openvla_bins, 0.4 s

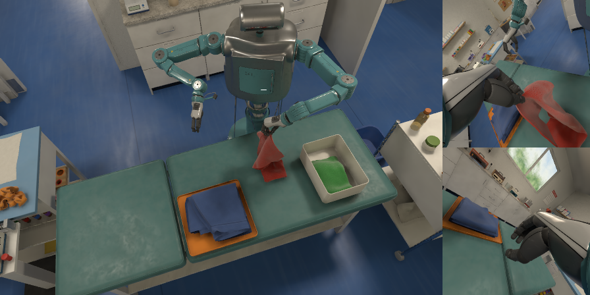R -125 -104 1616, -2 82 57, -22 55 -80, 26, tips 15 27 124, 21 67 126, 4 68 125. L 237 -74 1472, 2 54 84, 99 11 -9, 0, tips 16 -41 125, 21 -54 127, 4 -54 126. Base. Camera 2253, -7 -54 -84

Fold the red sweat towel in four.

128 128 128 128 128 128 69 128 128 128 128 128 128 128 128 128 128 128 128 128 128 128 0 128 128 128 128 128 128 128 128 128 128 128 128
